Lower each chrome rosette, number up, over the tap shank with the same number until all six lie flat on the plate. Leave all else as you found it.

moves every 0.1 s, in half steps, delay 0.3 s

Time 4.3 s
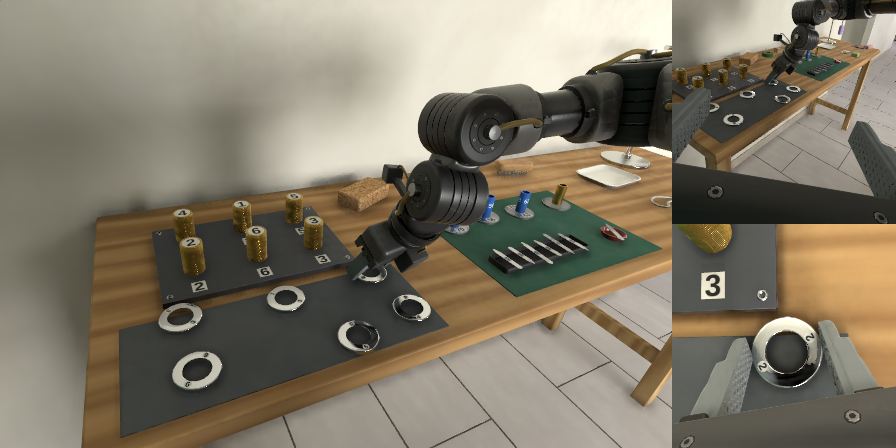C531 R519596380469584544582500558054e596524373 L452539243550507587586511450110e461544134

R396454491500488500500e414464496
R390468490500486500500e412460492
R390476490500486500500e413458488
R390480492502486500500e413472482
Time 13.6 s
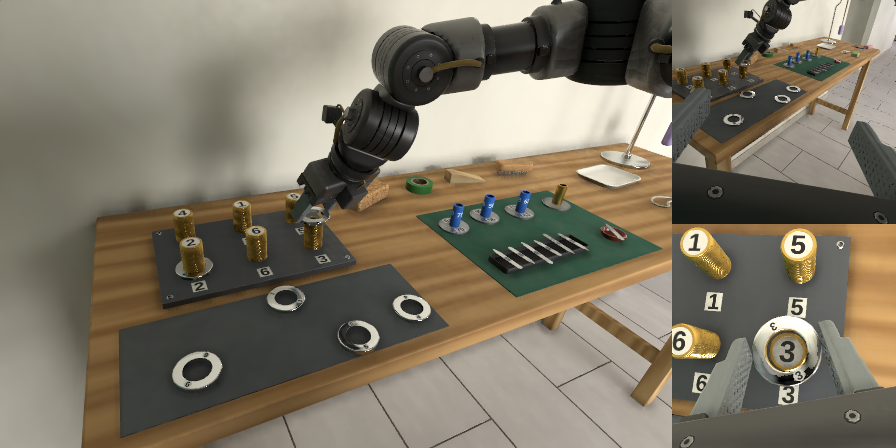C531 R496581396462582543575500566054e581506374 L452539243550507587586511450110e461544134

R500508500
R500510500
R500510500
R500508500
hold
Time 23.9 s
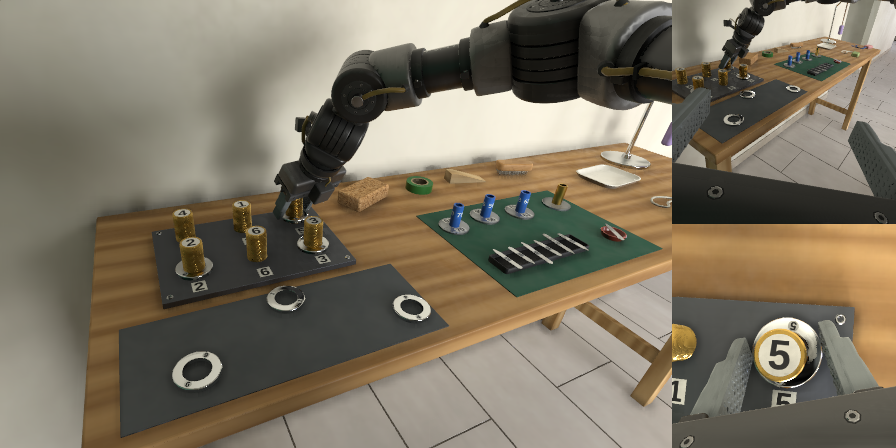C531 R486594417466585539575500566054e564511370 L452539243550507587586511450110e461544134

R500500500
hold
R500500500500500500513
hold
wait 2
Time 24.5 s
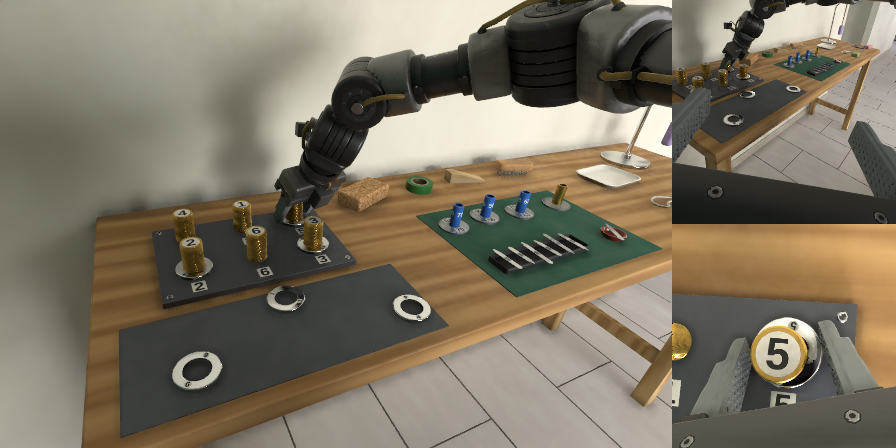C531 R486595417465585539575500566054e564512370 L452539243550507587586511450110e461544135

R500500500
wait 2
R504482494
R513462487
R525444471
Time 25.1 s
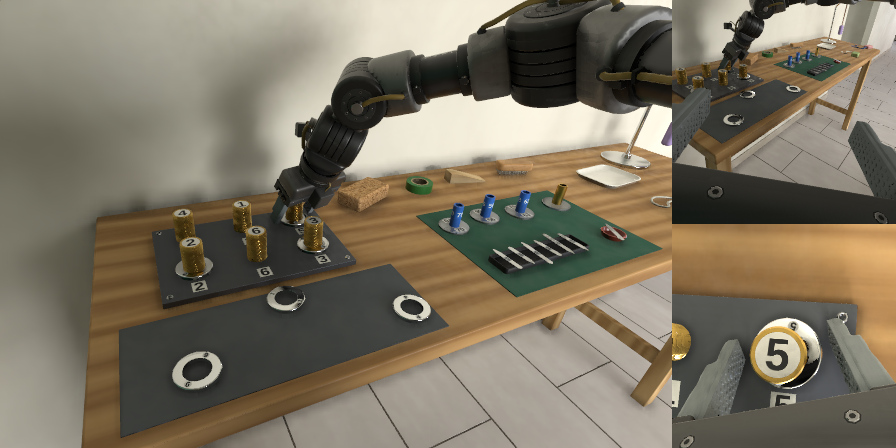C531 R486595417465585539575500566067e563512370 L452539243550507587586511450110e461544134

R540436454500502500500
R553442439500504500500
R564458427
R568478421498504498500e560488507
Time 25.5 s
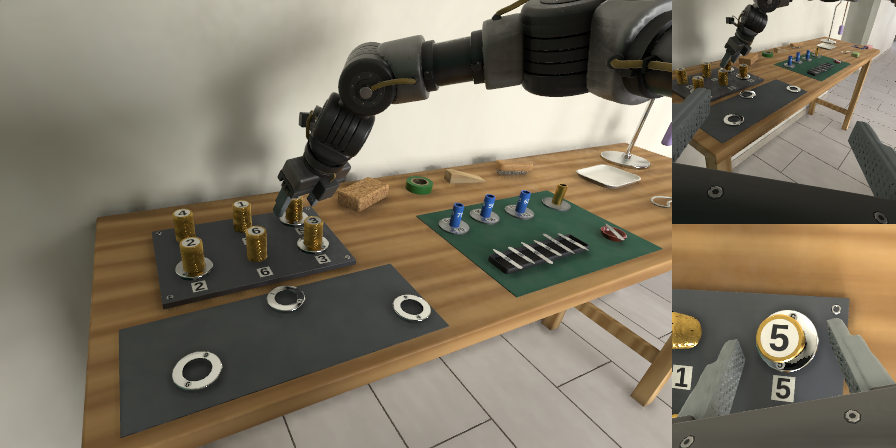C531 R488589414465585540575500566067e569508372 L451539243550507587586511450110e461544134

R570492417498506498500e552494505
R570504415e548498502
R570512415500504500500
R570520417498506500500
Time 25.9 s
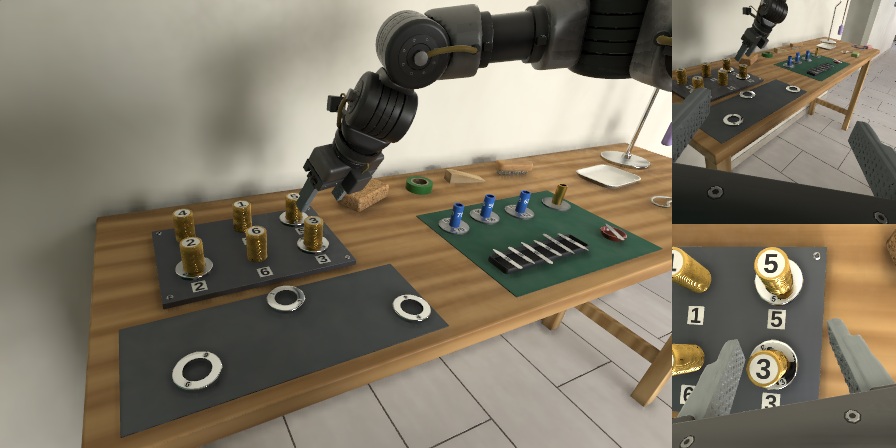C531 R501579400466585541577500564067e583504374 L452539243550507587586511450110e461544135

R570526417498506498500
R568532419498506498500
R566536421
R560540429
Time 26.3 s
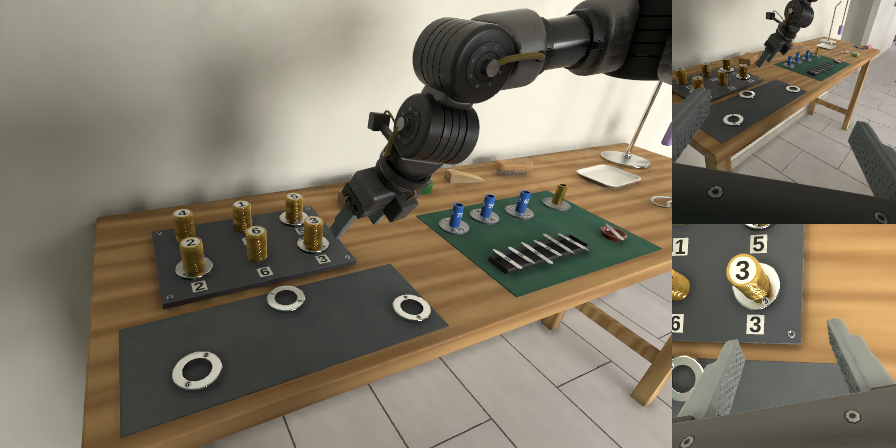C531 R515581382467585542579500561067e592505374 L452539243550507587586511450110e461544135

R551542441500502498500
R534536458
R519528475
R509516488
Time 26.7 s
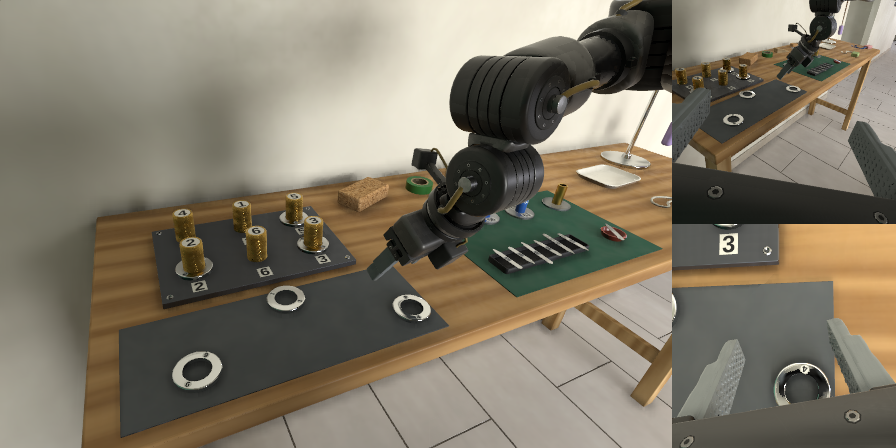C531 R528588366469585542581500559067e593508374 L452539243550507587586511450110e461544135

hold
hold
hold
R500510502e500498500
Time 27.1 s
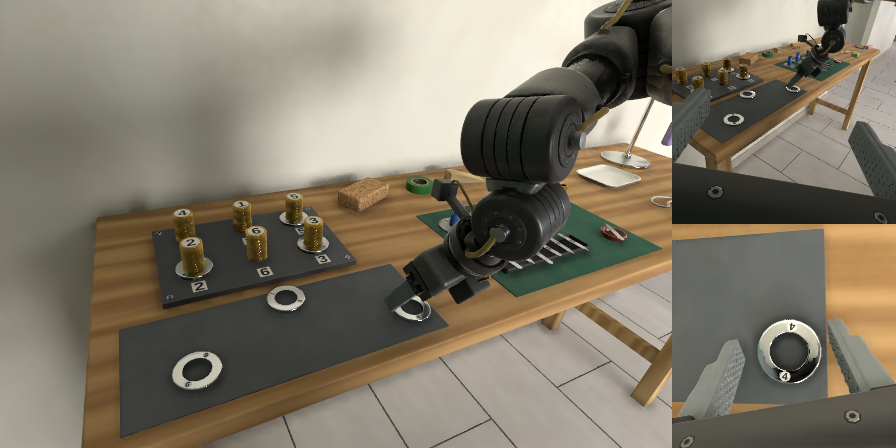C531 R533594360470585543581500558067e588510374 L451539243550507587586511450110e461544135

R500518502
R500516502
R500510498
R500506498
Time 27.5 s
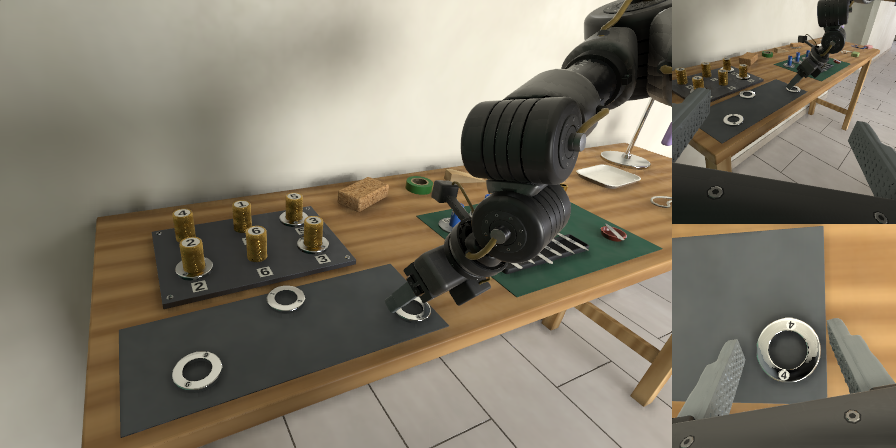C531 R534595360470585543581500558067e588510374 L452539243550507587586511450110e461544135

hold
hold
R500498500500500500478
hold
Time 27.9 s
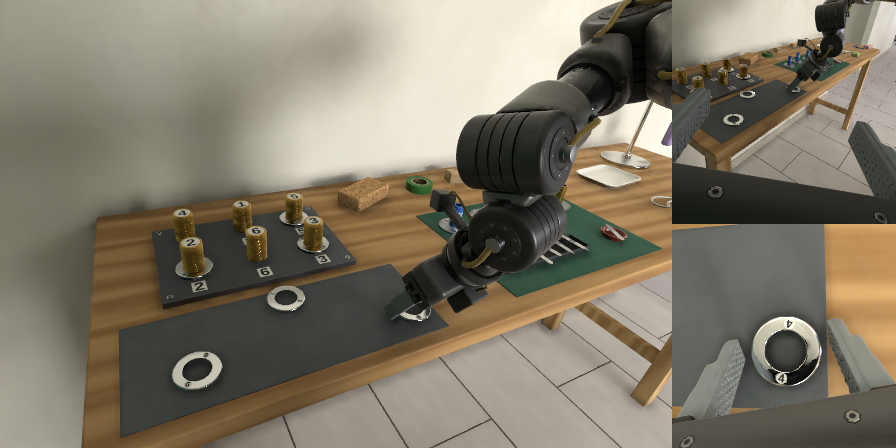C531 R533597360470585543581500558067e588511374 L452539243550507587586511450110e461544134

hold
hold
hold
hold
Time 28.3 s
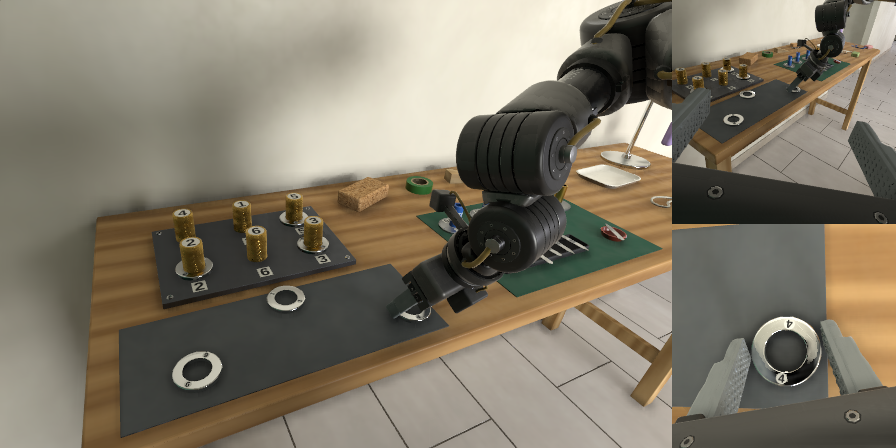C531 R533597360470585543581500558054e588511374 L452539243550507587586511450110e461544134

R494486504
R484470507
R459458516
R435452525500498500500
R416458530500496500500
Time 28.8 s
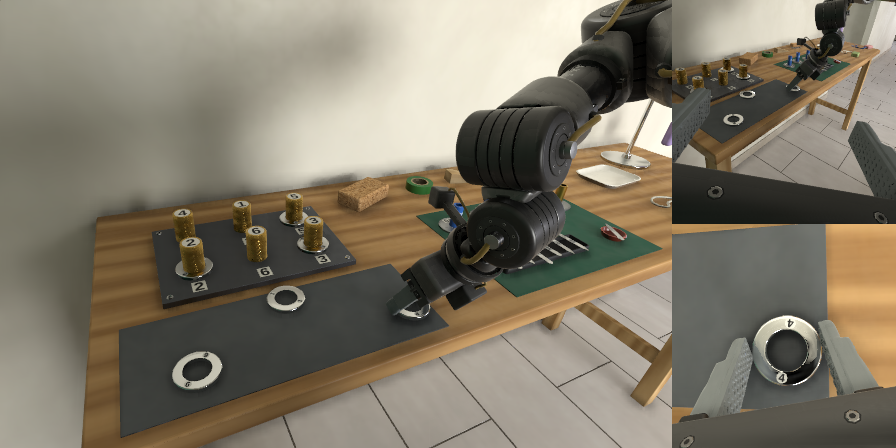C531 R532595361470585543581500558054e588510374 L452539243550507587586511450110e461544134

R408466533500496500500
R404472535500494502500e458482494
R406476537500492502500e454478492
R404478537500492502500e452488492
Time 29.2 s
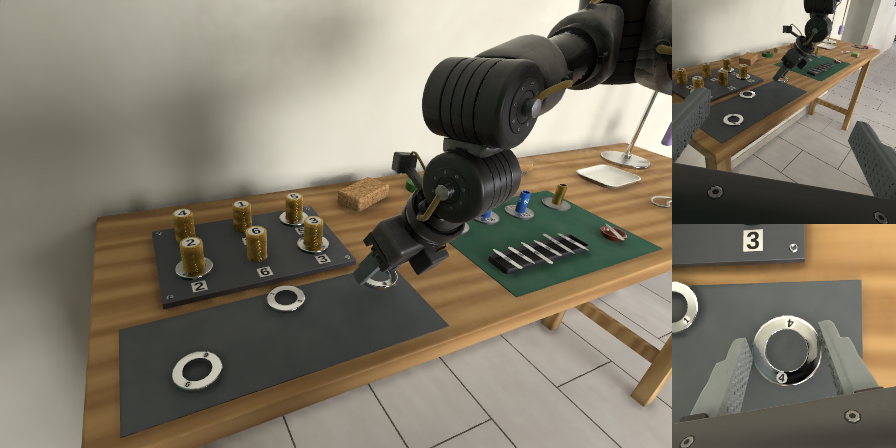C531 R518587366469586542580499560054e583506374 L452539243550507587586511450110e461544134

R402480537502492502500e448494489
R404486537502492500500e445492485
R404488537500490500500
R400488537500490500500
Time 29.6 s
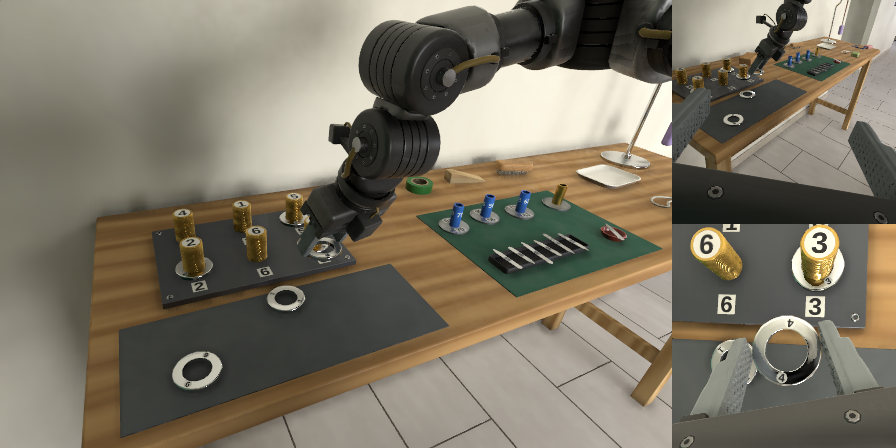C531 R498582374467586540577500564054e573502372 L452539243550507587586512450110e461544134

R402492537502492502500
R402494537502492502500
R404496537500492502500
R402498539500494500500
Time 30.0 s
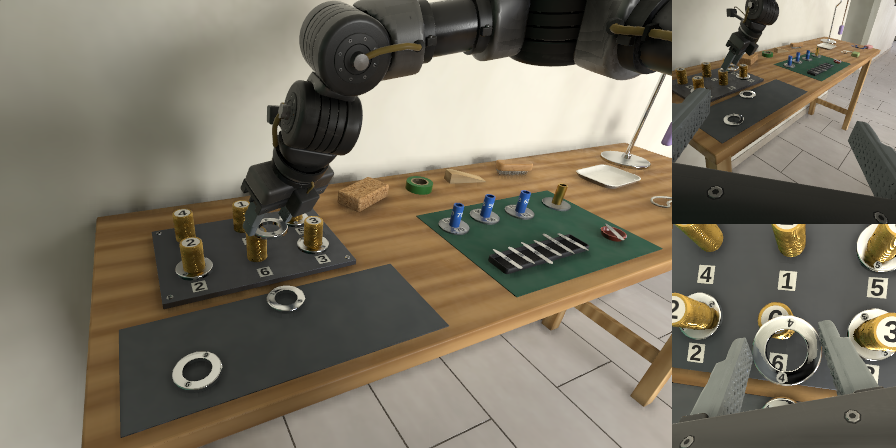C531 R477579382465586538573500569054e560501369 L452539243550507587586511450110e461544134

R404500537502494500500
R410504533
R424508530
R447512523
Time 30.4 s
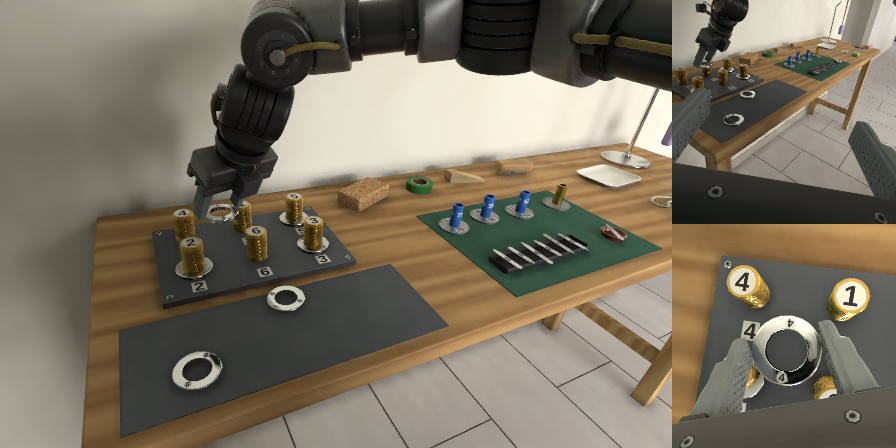C531 R457579390463586535569500572054e544503362 L452539243549507587586511450110e461544134

R469512514
R488508507
hold
hold
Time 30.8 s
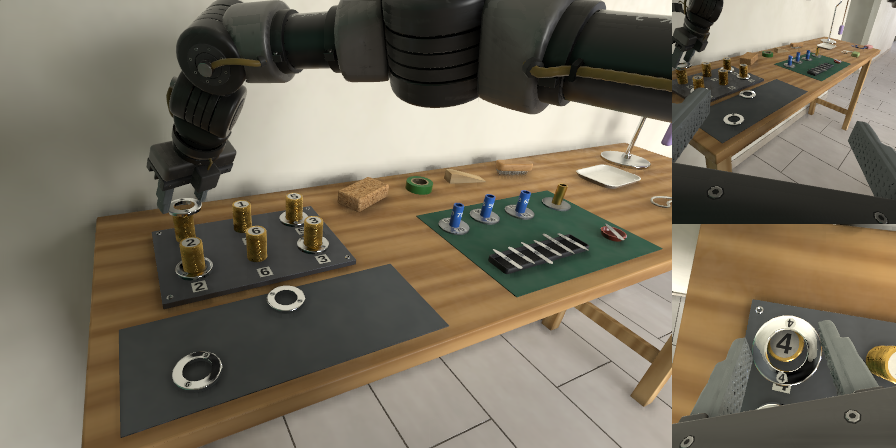C531 R442580396462586535568500573054e525508348 L451539243550507587586511450110e461544134

hold
hold
R500504498
R502508498
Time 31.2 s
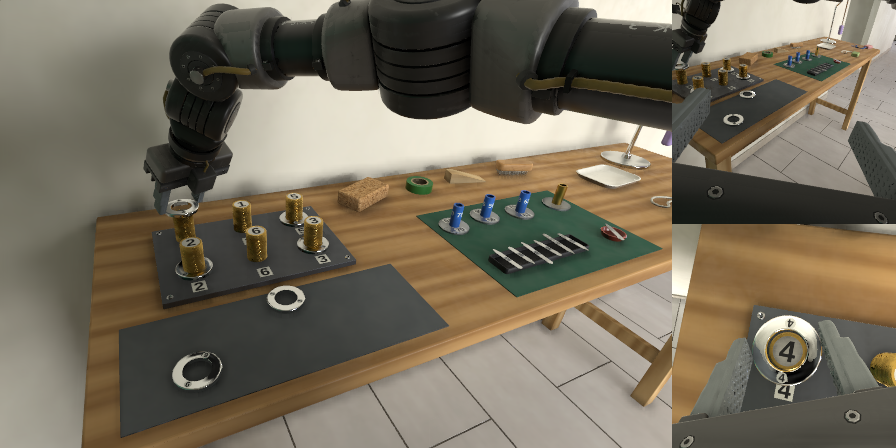C531 R441581396462585536568500573054e522510345 L452539243550507587586511450110e461544135

R502510500
R502510502
R500510500
R500508500
R500504498
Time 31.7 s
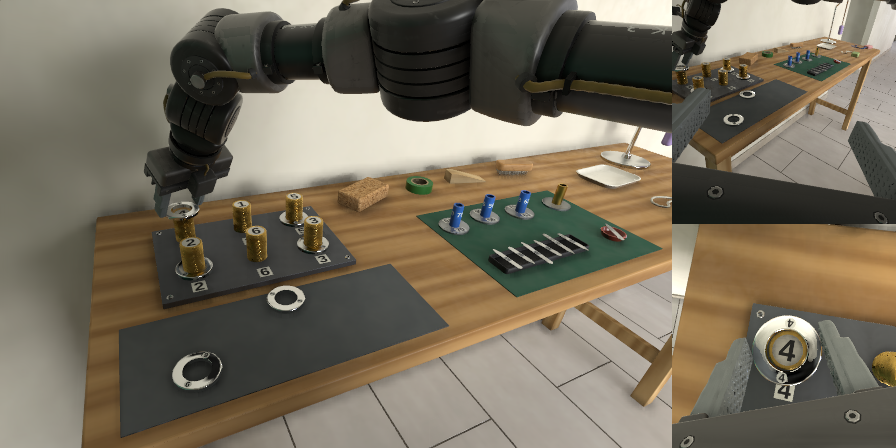C531 R442583396462585536568500573054e523511345 L452539243550507587586511450110e461544134

hold
hold
hold
hold
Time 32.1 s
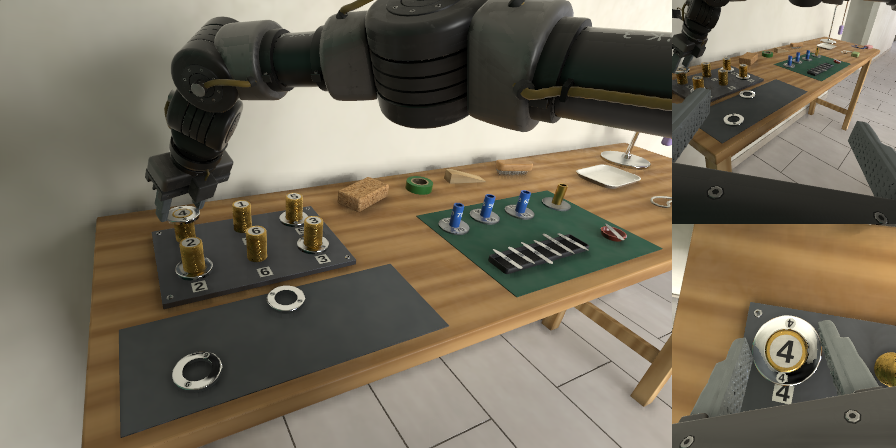C531 R441584396462585536568500573054e522512345 L451539243550507587586511450110e461544134

R500518500
R500538500
R500548500
R500546500
R500532500
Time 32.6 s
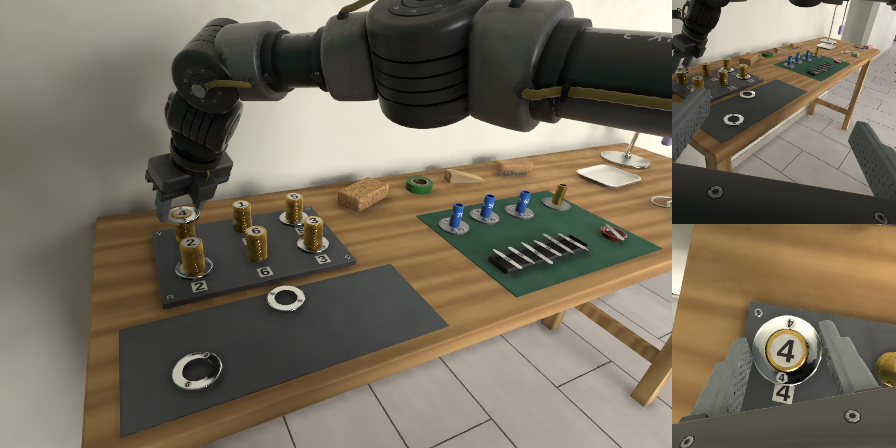C531 R442586396462585536568500573054e522513345 L452539243550507587586511450110e461544135

R500516500
hold
hold
hold
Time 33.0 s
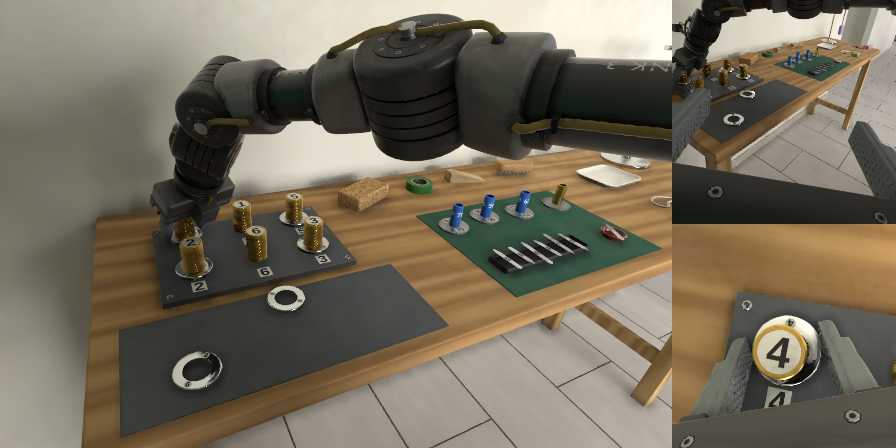C531 R441595396462585536568500573054e521519342 L451539243550507587586511450110e461544134

R500504500500500500513
hold
hold
R500502500
hold
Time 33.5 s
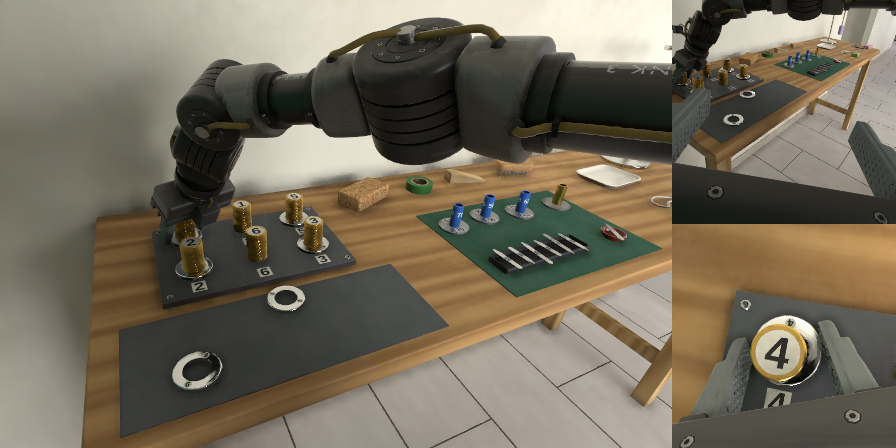C531 R441595396462585536568500573054e521520342 L452539243550507587586512450110e461544134

hold
R504482496
R511464487500498500500
R520442469500496500500e551434553
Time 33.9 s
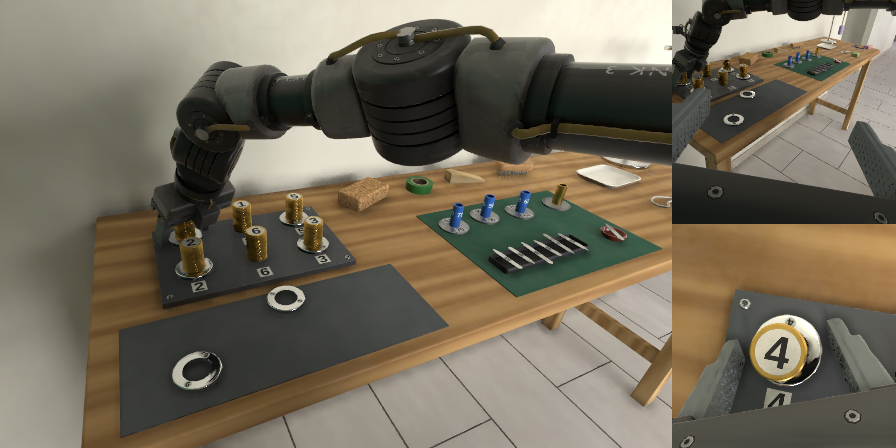C531 R441596396462585536568500573067e521520342 L452539243550507587586511450110e461544134

R529432449500494500500
R534438430500490500500
R536452414500486500500
R537472404500482500500
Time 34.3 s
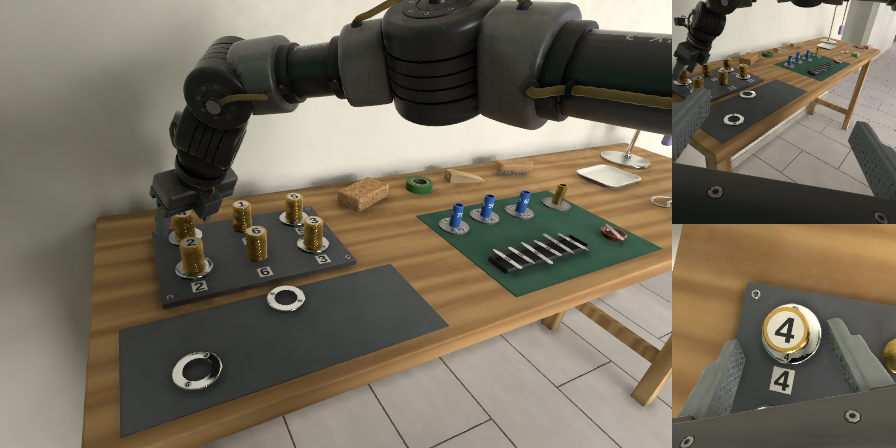C531 R444587392461585535567500574067e527513349 L451539243550507587586511450110e461544134

R535486400500480502500
R535500400500480502500
R533508398500480500500
R533518398500480500500
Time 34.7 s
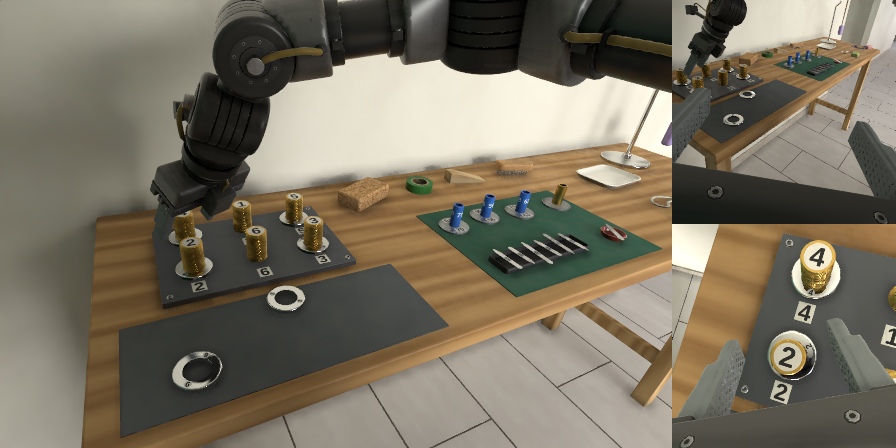C531 R452578373457584532559500581067e539502358 L452539243550507587586511450110e461544134

R531526397498480500500e498504500
R531534399498482500500
R529538401500484500500
R524544417500488500500
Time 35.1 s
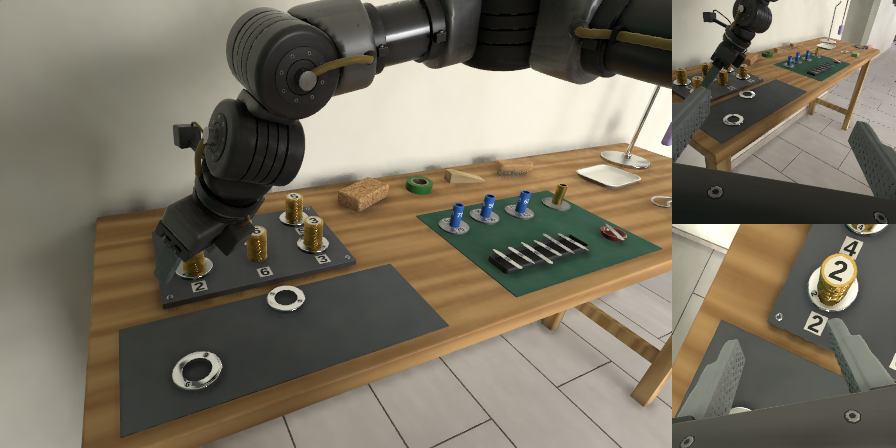C531 R458580352451583526547500588067e544502361 L452539243550507587586511450110e461544135

R519544433500492500500
R514540455
R507530476
R502516492
